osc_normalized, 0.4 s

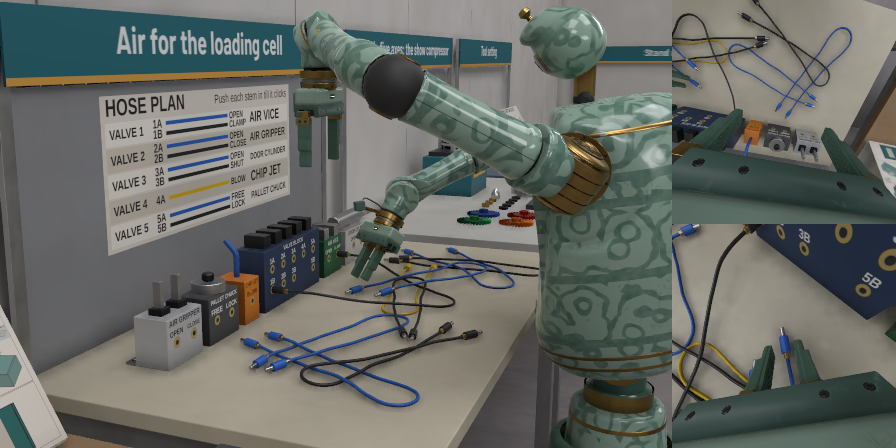R 585 -156 45, 30 49 -82, 85 -53 -1, 28. L 517 218 360, 0 0 -100, 0 100 0, 110. Base. Camera -88 1547 532, 39 -90 -20, -92 -40 0

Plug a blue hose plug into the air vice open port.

[0.022, 0.038, -0.158, 0.000, 0.000, 0.000, 0.49, 0.000, 0.000, 0.000, 0.000, 0.000, 0.000, -1.00, 0.000, 0.000, 0.000]
